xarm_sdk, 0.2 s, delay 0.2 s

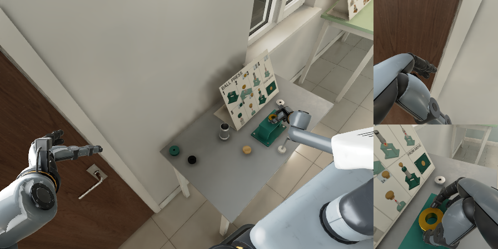R 479 -456 136, 48 28 -83, 29 -95 -15, 26, tips 16 17 124, 26 73 125, 6 45 63, -14 42 57. L 493 346 682, 41 -62 -66, -81 -59 5, 96, tips 17 13 122, 29 -106 123, 6 -107 125, -18 -107 121. Camera 109 230 1102, 52 -24 -82, -55 -83 -10
right.set_servo_cartesian([479.2, -456.0, 135.9, -169.9, -32.1, 11.4])
right.set_gripper_position(227)
right.move_thumb(16.1, 16.6, 123.7)
right.move_index(25.9, 72.7, 125.1)
right.move_middle(5.6, 45.0, 63.4)
right.move_ring(-13.5, 42.4, 56.7)
left.set_servo_cartesian([492.9, 345.5, 681.7, 175.6, -48.3, -50.5])
left.set_gripper_position(850)
left.move_thumb(16.9, 12.7, 121.9)
left.move_index(29.1, -106.0, 123.5)
left.move_middle(5.6, -107.0, 124.6)
left.move_ring(-18.0, -107.0, 121.0)

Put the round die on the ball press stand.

right.set_servo_cartesian([478.3, -455.8, 131.6, -172.2, -36.8, 12.8])
right.set_gripper_position(94)
right.move_thumb(22.0, 43.8, 117.2)
right.move_index(23.9, 47.8, 117.6)
right.move_middle(5.6, 45.0, 63.3)
right.move_ring(-13.3, 41.7, 57.1)
left.set_servo_cartesian([493.8, 344.7, 681.6, 175.6, -48.2, -50.5])
left.move_thumb(16.8, 12.6, 122.0)
left.move_index(29.1, -105.9, 123.5)
left.move_middle(5.6, -106.9, 124.6)
